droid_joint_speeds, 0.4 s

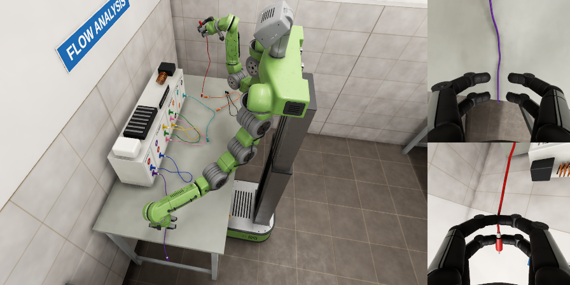R joints 41 -8 81 98 134 133 22, 441 -488 593, 72 -56 -41, 47 83 -30, 0, tips 19 -6 132, 18 4 132, -18 11 130, -18 -11 130. L joints 43 16 26 53 144 124 101, 445 495 61, 2 -16 -99, -99 -12 0, 26, tips 19 21 131, 18 -21 131, -18 -21 130, -18 21 131. Torso joints 847. Base. Camera 124 901 1284, 11 -62 -78, -98 -18 0

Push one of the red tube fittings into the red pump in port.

[0.00, 0.00, 0.00, 0.00, 0.00, 0.00, 0.00, 1.00, 0.000, 0.000, 0.000, 0.000, 0.000, 0.000, 0.000, 0.000, 0.000, 0.000, 0.000, 0.000, 0.00, 0.00, 0.00, 0.00, 0.00, 0.00, 0.00, 0.79, 0.000, 0.000, 0.000, 0.000, 0.000, 0.000, 0.000, 0.000, 0.000, 0.000, 0.000, 0.000, 0.000, 0.000, 0.000, 0.000]
